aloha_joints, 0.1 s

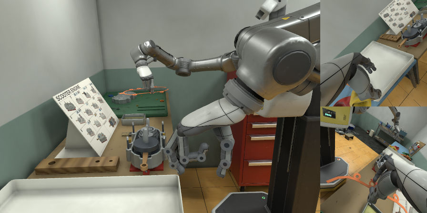R joints 62 53 -34 98 114 -95 -41, 589 -191 962, -12 -2 -99, -22 97 0, 8, tips 17 34 122, 18 68 123, 7 48 70, -11 45 63. L joints 28 129 -44 111 137 -35 -24, 459 598 1002, 0 0 -100, -97 25 0, 58, tips 13 -14 134, 26 -88 135, 7 -88 135, -11 -44 71. Torso joints 613. Base. Camera 527 974 1243, 1 -96 -30, -100 0 -4
[0.492, 2.243, -0.762, 1.944, 2.386, -0.604, -0.424, 0.56, 0.013, -0.014, 0.134, 0.026, -0.088, 0.135, 0.007, -0.088, 0.135, -0.011, -0.044, 0.071, 1.079, 0.931, -0.589, 1.717, 1.997, -1.656, -0.715, 0.08, 0.017, 0.034, 0.122, 0.018, 0.068, 0.123, 0.007, 0.048, 0.070, -0.011, 0.045, 0.063, 0.613, 0.000, 0.000, 0.000]

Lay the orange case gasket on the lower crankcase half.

[0.492, 2.243, -0.762, 1.944, 2.386, -0.604, -0.424, 0.57, 0.013, -0.013, 0.133, 0.026, -0.088, 0.135, 0.007, -0.089, 0.135, -0.011, -0.044, 0.071, 1.102, 0.910, -0.601, 1.741, 1.959, -1.599, -0.600, 0.00, 0.017, 0.038, 0.120, 0.018, 0.064, 0.121, 0.007, 0.048, 0.070, -0.011, 0.045, 0.063, 0.613, 0.000, 0.000, 0.000]
